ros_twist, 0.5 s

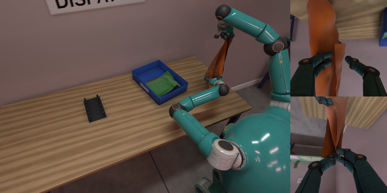R 534 -266 452, 8 -63 -77, 99 12 0, 0, tips 0 -5 145, 12 3 147, -12 2 147. L 509 -217 174, 73 -57 -37, 61 79 0, 32, tips 0 25 146, 12 -24 147, -12 -24 147. Base. Camera -27 711 977, 57 -39 -72, -55 -83 1

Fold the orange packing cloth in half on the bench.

right_twist: {linear: {x: 0.000, y: 0.000, z: 0.000}, angular: {x: 0.00, y: 0.00, z: 0.00}}
right_gripper: {position: 0.000}
right_thumb: {thumb_x: 0.000, thumb_y: 0.000, thumb_z: 0.000}
right_index: {index_x: 0.000, index_y: 0.000, index_z: 0.000}
right_middle: {middle_x: 0.000, middle_y: 0.000, middle_z: 0.000}
left_twist: {linear: {x: 0.030, y: -0.025, z: -0.014}, angular: {x: 0.00, y: 0.00, z: 0.00}}
left_gripper: {position: 0.031}
left_thumb: {thumb_x: 0.000, thumb_y: 0.000, thumb_z: 0.000}
left_index: {index_x: 0.000, index_y: 0.000, index_z: 0.000}
left_middle: {middle_x: 0.000, middle_y: 0.000, middle_z: 0.000}
cmd_vel: {linear: {x: 0.000, y: 0.000}, angular: {z: 0.000}}
